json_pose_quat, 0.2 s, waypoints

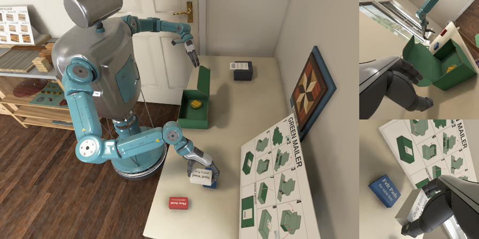R 606 -423 852, 1 -35 -94, 100 3 0, 74, tips 15 2 125, 21 91 126, 3 92 125. L 466 237 918, 34 -25 -91, -37 85 -37, 46, tips 15 -16 125, 21 -78 125, 4 -78 126. Base. Camera 665 -751 1561, -22 63 -74, 97 23 -10
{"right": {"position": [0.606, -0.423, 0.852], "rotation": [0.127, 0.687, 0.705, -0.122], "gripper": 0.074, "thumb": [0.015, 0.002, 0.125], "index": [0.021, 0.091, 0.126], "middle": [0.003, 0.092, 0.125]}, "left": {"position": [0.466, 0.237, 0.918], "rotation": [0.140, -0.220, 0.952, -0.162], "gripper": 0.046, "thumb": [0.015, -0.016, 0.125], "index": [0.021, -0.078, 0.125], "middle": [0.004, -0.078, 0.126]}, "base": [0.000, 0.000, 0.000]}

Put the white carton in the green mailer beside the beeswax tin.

{"right": {"position": [0.582, -0.372, 0.851], "rotation": [0.123, 0.686, 0.707, -0.122], "gripper": 0.060, "thumb": [0.016, 0.028, 0.124], "index": [0.020, 0.074, 0.126], "middle": [0.004, 0.083, 0.125]}, "left": {"thumb": [0.016, -0.016, 0.125], "index": [0.021, -0.077, 0.126]}}
